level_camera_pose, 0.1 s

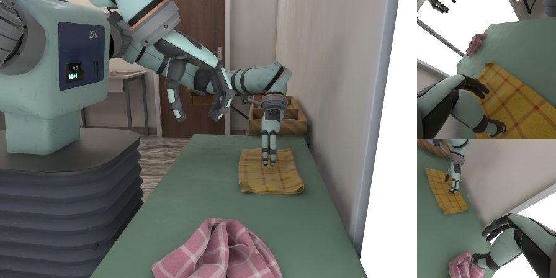R -17 94 439, 0 100 0, 96 0 27, 35, tips 13 16 104, 18 63 105, 3 63 105. L 141 265 723, 0 100 0, 15 0 99, 58, tips 12 -4 104, 18 -75 105, 3 -74 105. Base. Camera 297, 0 29 96, 100 1 0
R496523360500600500596500527035t500500500i500500500m500500500 L535566431500600500515500599058t500500500i500500500m500500500 B500500500

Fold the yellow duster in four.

Ri500499500 L535569430500600500515500599058i500501500
